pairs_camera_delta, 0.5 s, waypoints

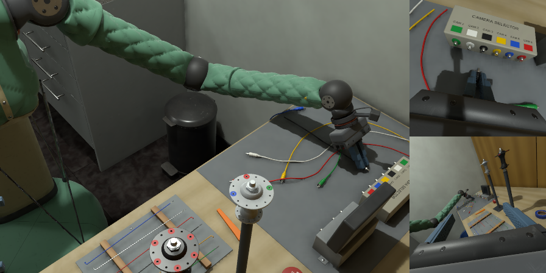R -354 165 720, 96 -15 25, 27 79 -55, 110. L 441 74 1188, 42 88 20, -75 47 -47, 9. Camera 1671, 0 -71 -71

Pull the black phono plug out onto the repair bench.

R: position x=+0 y=+0 z=+0 rotation rx=+0.0 ry=+0.1 rz=-0.1 | L: position x=+0 y=+2 z=+1 rotation rx=+0.0 ry=+0.0 rz=-0.1 grip=-9
